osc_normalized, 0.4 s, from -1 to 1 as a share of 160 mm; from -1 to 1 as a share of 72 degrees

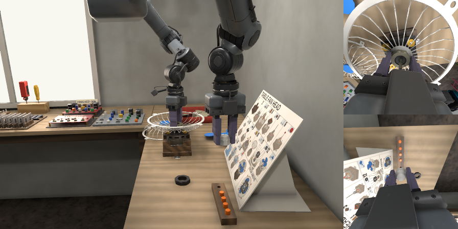R 250 -360 207, -1 0 -100, -100 2 1, 30. L 203 81 127, 0 0 -100, -52 -86 0, 51. Base. Camera -10 -1040 473, 17 95 -26, 98 -18 -4

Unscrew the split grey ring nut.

[0.000, 0.000, 0.000, 0.000, 0.000, 0.000, 0.99, 0.000, -0.004, 0.001, -0.001, 0.001, 0.142, -0.37, 0.000, 0.000, 0.000]
